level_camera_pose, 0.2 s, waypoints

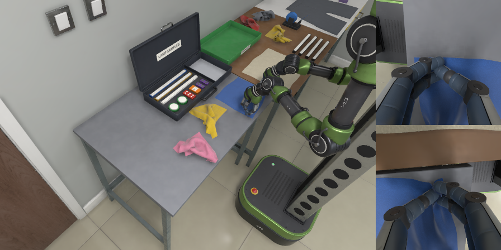R 497 944 1042, 2 100 -2, 79 -2 -62, 0, tips 0 -8 145, 12 2 146, -12 3 146. L 367 940 879, 2 100 -2, -78 3 62, 0, tips 0 2 144, 12 0 146, -12 0 146. Base. Camera 1761, 4 77 63, 100 -5 0
R624736510502600498579498438000t500500500i500500500m500500500 L592735470502600498422503562000t500500500i500500500m500500500 B500500500

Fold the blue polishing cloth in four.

R624736510502600498579497438000t500523487i500481490m500482490 L592734470t500480487i500517491m500517491
